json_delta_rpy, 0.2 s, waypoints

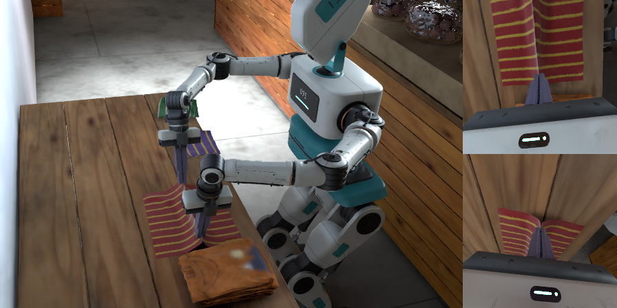R 568 36 853, 2 37 -93, -100 -3 -4, 2. L 582 304 852, 4 -20 -98, -100 -3 -4, 2. Base. Camera 929 1431 1864, -30 -79 -53, -95 32 6

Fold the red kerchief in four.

{"right": {"position": {"x": -0.3, "y": 0.0, "z": 23.0}, "rotation": {"roll": -0.1, "pitch": -1.6, "yaw": -0.5}}, "left": {"position": {"x": -0.3, "y": 0.0, "z": 25.0}, "rotation": {"roll": -0.1, "pitch": -1.6, "yaw": -0.5}, "grip": 0.01}}
